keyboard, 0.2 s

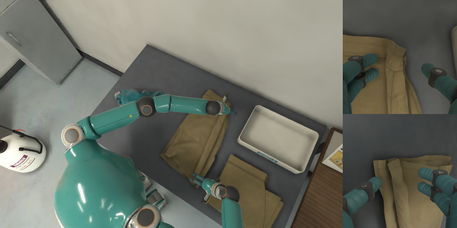R 19 1102 107, -48 82 30, -69 -57 45, 51, tips 0 -34 145, 12 33 147, -12 33 147. L 193 1118 496, 42 83 36, 79 -14 -59, 61, tips 0 39 145, 12 -38 147, -12 -38 147. Base. Camera 1170, -9 92 39, 99 10 0

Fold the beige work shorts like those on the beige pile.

R> r15 k1 l2 L> a4 r14 s3 k1 j1
